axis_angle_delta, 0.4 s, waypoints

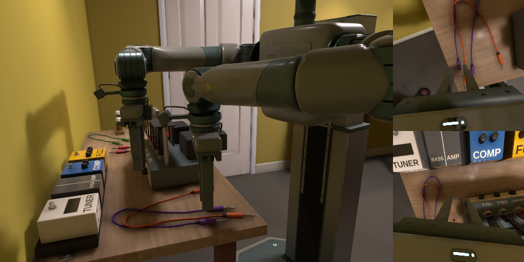R 602 -61 102, 0 0 -100, -48 -88 0, 38. L 517 154 64, 0 0 -100, -40 -92 0, 29. Base. Camera 798 628 377, -46 -85 -26, -87 49 -3

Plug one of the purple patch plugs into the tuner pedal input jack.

right position: 0.0 0.0 0.0
left position: 0.1 0.1 -5.3; rotation: -0.05 -0.11 -0.99 2.0; gripper: 1.9
